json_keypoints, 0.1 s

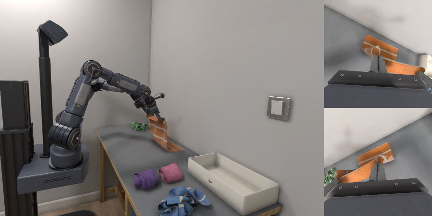R 610 -89 988, 57 16 -81, -21 -92 -33, 3. L 610 105 989, 58 -15 -80, 21 -92 32, 2. Base. Camera 87 -1167 1231, 44 89 -14, 90 -44 4
{"right": {"points": [541.3, -108.3, 1084.6, 612.3, -79.0, 991.7, 607.5, -99.8, 984.3]}, "left": {"points": [540.2, 122.6, 1084.8, 612.3, 94.9, 992.3, 607.6, 115.4, 985.1]}, "base": [0.0, 0.0, 0.000]}

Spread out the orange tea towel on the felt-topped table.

{"right": {"points": [525.6, -107.3, 1067.4, 591.1, -79.3, 970.2, 585.5, -100.1, 963.1]}, "left": {"points": [524.6, 121.8, 1066.8, 590.9, 95.4, 969.6, 585.5, 115.7, 963.0]}, "base": [-0.1, -0.2, 0.000]}
